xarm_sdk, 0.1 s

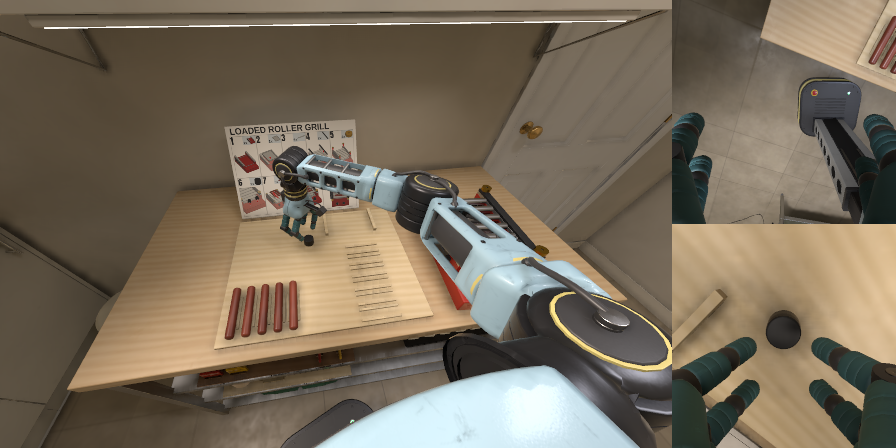R 580 -167 60, 0 0 -100, -49 87 -1, 39, tips 19 -28 131, 19 28 131, -19 28 131, -19 -28 131. L 349 340 387, 0 0 -100, 0 -100 0, 112, tips 19 66 131, 19 -66 131, -19 -66 131, -19 66 131. Base. Head -28 46. Camera 125 -38 559, 61 -33 -72, -48 -88 0
right.set_servo_cartesian([580.0, -167.5, 60.0, -179.7, 0.0, -150.6])
right.set_gripper_position(298)
right.move_thumb(19.0, -27.5, 131.5)
right.move_index(18.6, 27.8, 130.8)
right.move_middle(-18.6, 28.0, 131.0)
right.move_ring(-18.6, -27.7, 131.2)
left.set_servo_cartesian([349.5, 340.1, 387.4, 179.9, 0.1, 0.0])
left.set_gripper_position(850)
left.move_thumb(18.6, 66.1, 131.1)
left.move_index(18.6, -66.1, 131.0)
left.move_middle(-18.6, -66.1, 131.0)
left.move_ring(-18.6, 66.1, 131.0)
base.move(0.0, 0.0, 0.0)
head.move(-28.4, 45.8)

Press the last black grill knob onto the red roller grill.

right.set_servo_cartesian([579.6, -167.8, 33.3, -179.6, 0.1, -150.6])
right.set_gripper_position(297)
right.move_index(18.6, 27.7, 130.8)
right.move_middle(-18.6, 28.0, 130.9)
right.move_ring(-18.6, -27.2, 130.4)
left.set_servo_cartesian([349.3, 340.1, 387.4, 180.0, 0.1, 0.0])
base.move(0.0, -0.1, 0.0)
